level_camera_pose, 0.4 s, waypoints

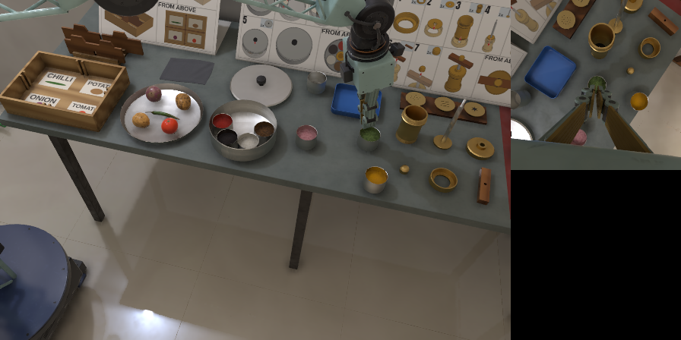R 302 851 811, 21 98 4, 20 0 -98, 5. Base. Camera 955, 1 80 60, 100 -1 0
R575713453521598504520500402005 B500500500

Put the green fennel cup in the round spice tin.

R580714453524597505519500402007
